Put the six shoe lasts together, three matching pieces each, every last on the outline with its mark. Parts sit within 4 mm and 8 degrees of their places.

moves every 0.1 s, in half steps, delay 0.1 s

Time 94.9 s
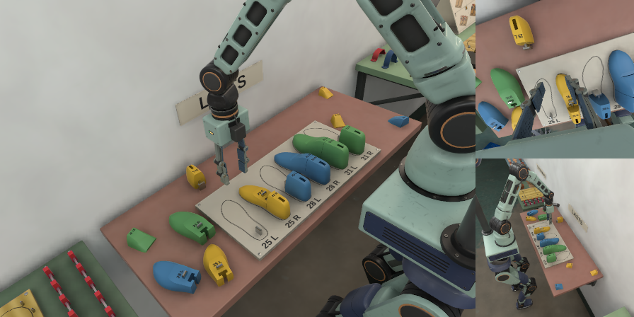C539 R475654431500600500576500566052e531522403

R415504547501508502500
R417506547501506502500
R420506546501506502500
R435508534
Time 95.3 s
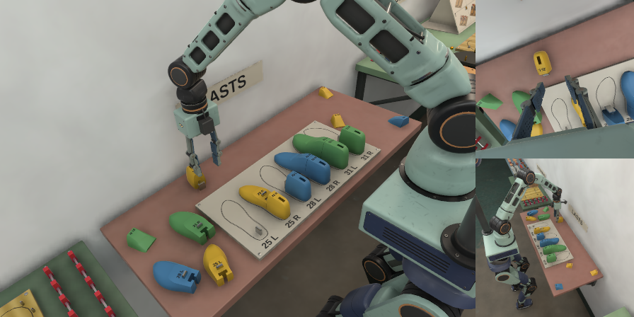C539 R459655439500600500578500562052e523531407

R453508524
R470508516
R484508509
hold
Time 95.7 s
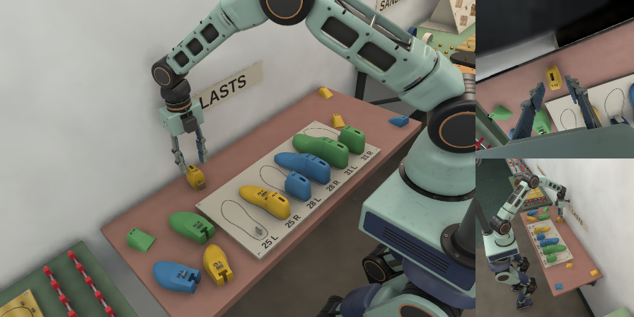C539 R449657444500600500579500561052e516541411

hold
hold
R500512500501502502500
R500526500
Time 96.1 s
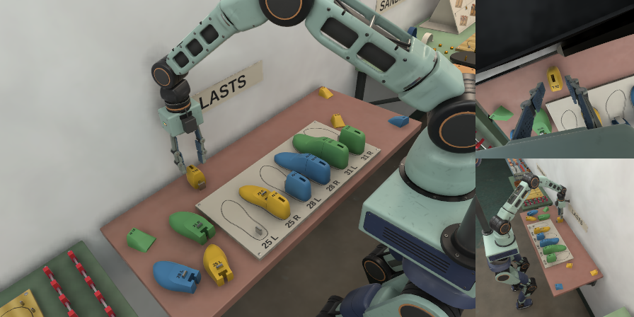C539 R449658445499600500579501561052e516541411

R499538498
R497544499
R500538500
R500528500
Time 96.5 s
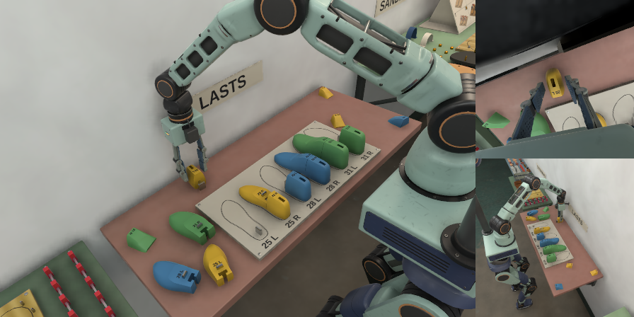C539 R449666444499600500580500560052e514545412

R500516500
hold
R500500500
R500500500500500500472
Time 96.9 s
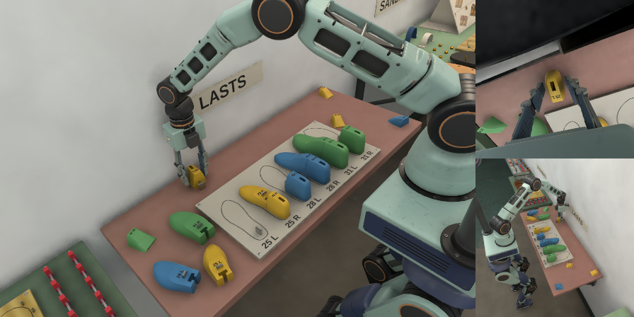C539 R449669445499600500580501560052e513547412

R500500500
hold
hold
hold
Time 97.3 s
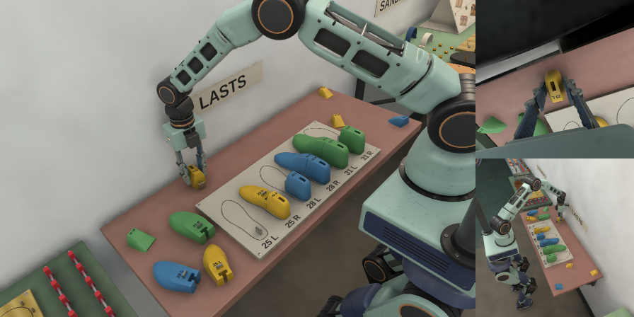C539 R449669445499600500580501560039e513547412

hold
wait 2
R501490497
R506482492500498500500
R518472479500488500500
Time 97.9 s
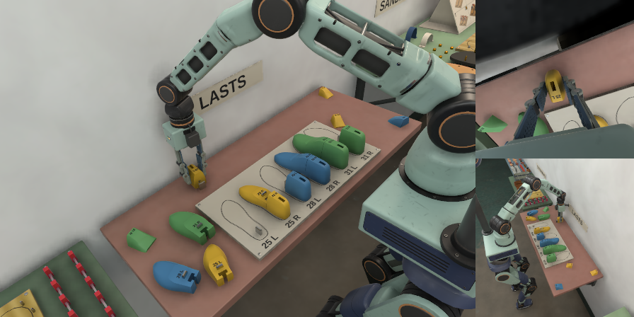C539 R449667444499600500579501561039e514545412

R530470465500474500500
R534474457500454500500
R537482458501436497500
R534488461501426497500
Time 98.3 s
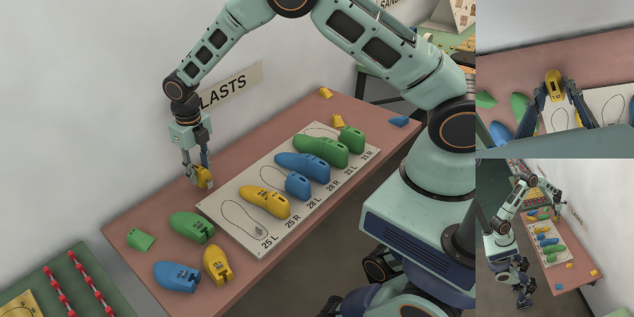C539 R457662435499600501555500584039e520535409

R528490465499424498500
R529494467499424498500
R527494468500424500500
R528494465499424498500
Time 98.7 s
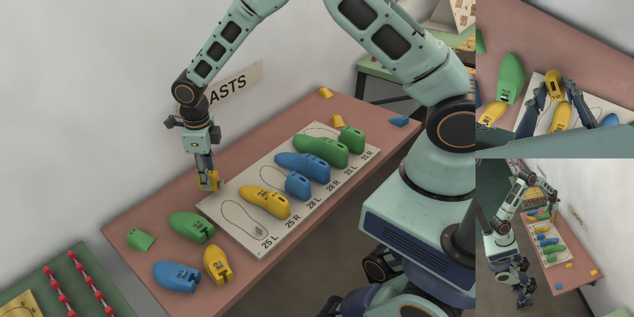C539 R463660428499600501499499600039e525530411

R527494468499426498500
R529494467499424498500
R529492467500426500500
R529494467500424500500
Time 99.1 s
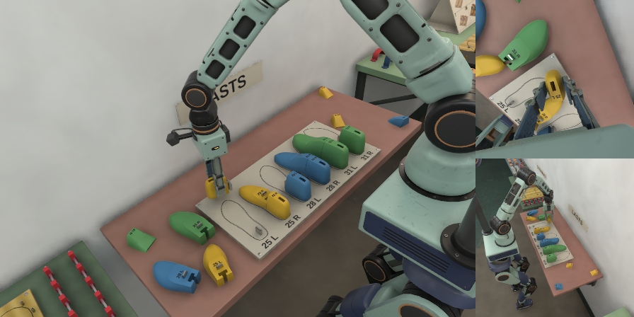C539 R469659421499600500450499587039e529527412

R527494468499424498500
R527494468499422498500
R527494468500424500500
R527494468500426500500
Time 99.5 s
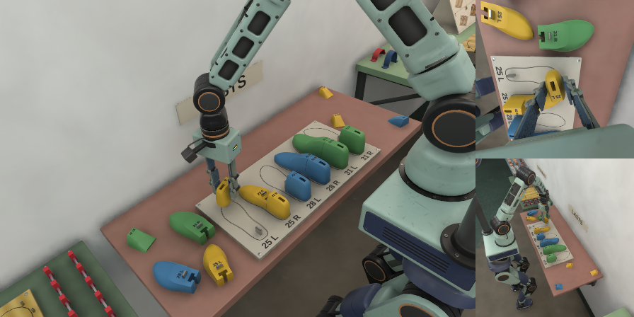C539 R476658413499600500407499538039e535523414

R527494466499426498500
R528494465499424498500
R528496465500424500500
R529496467498424501500
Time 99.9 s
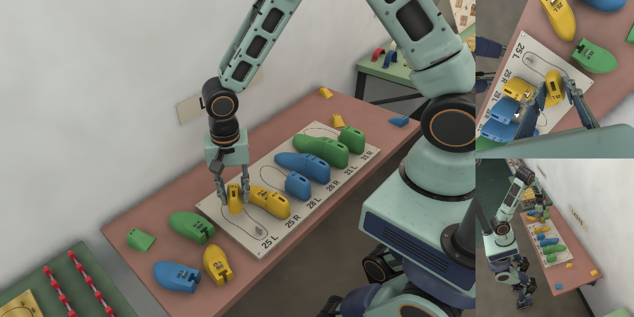C539 R482657406499600500402500481039e539521416

R530496465499426498500
R534498461499436498500
R533502460500448500500
R529506467500468500500
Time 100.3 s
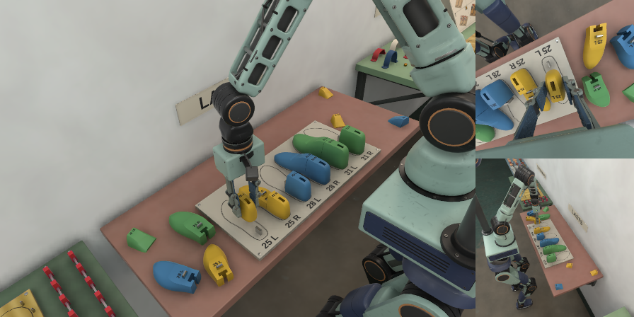C539 R488656398500600500420500440039e541520417

R521508474499486498500
R511508484497494499500
R506508494
R504506499
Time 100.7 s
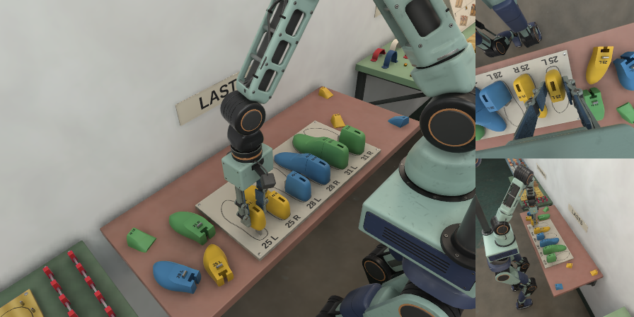C539 R492658394500600499428500431039e541519416

hold
hold
hold
R500506500502502499500
R500514500
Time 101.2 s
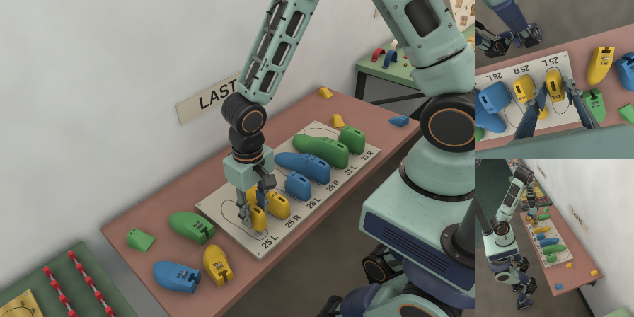C539 R492659394500600500427500431039e541520415

R498516501
R498514501
R500516500
R502520499
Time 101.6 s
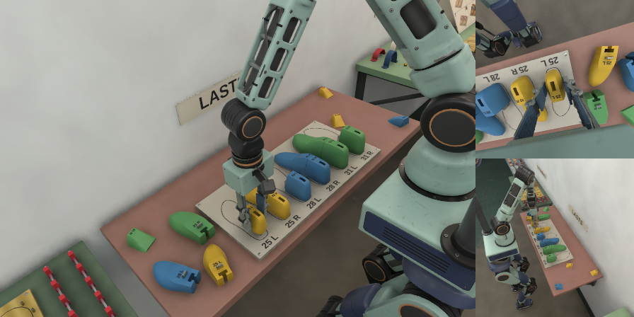C539 R492662394501600500427501431039e538521415

R500522500
R500518500
R500510500
R500504500
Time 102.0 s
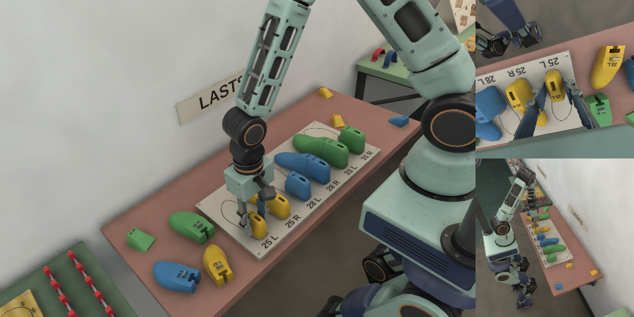C539 R492666394501600500427501432039e535523415

hold
hold
R500504500502500499512
hold
hold
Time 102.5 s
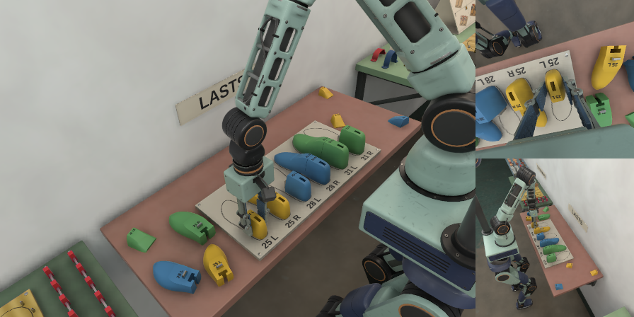C539 R492667394501600501427501432047e535524415

hold
hold
hold
R500486500
R500468500
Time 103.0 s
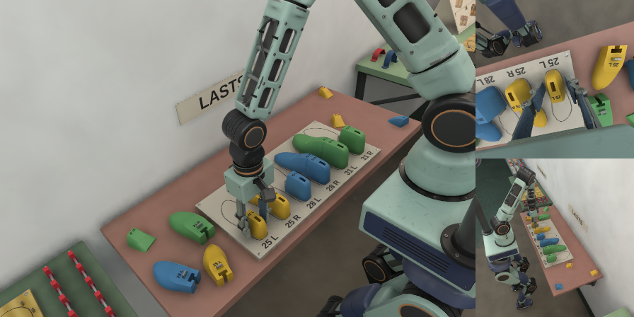C539 R492667394501600501427501432051e535523415

R494446496
R485430488
R468438475498494501500
R451458460498486501477
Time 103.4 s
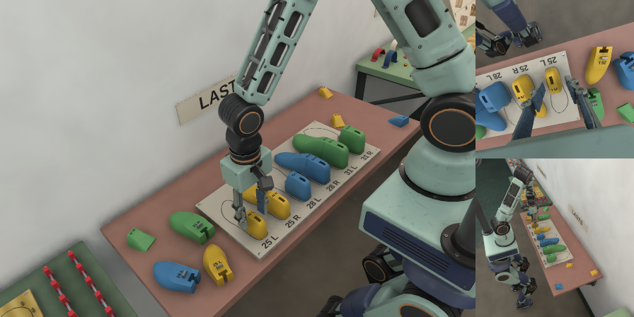C539 R490654392500600501427501431051e542518414

R434482446500478500500
R423502435500470500500
R418516432501466502500
R419524434501466502500
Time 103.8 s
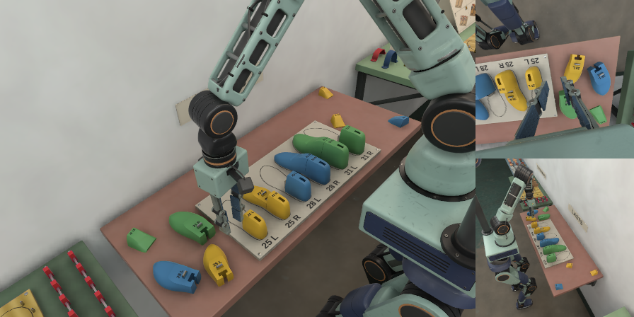C539 R475651379500600501442501419028e530525411

R422530435499468503500
R425530439499470503500
R442526452501480502500
R456522464501490502500
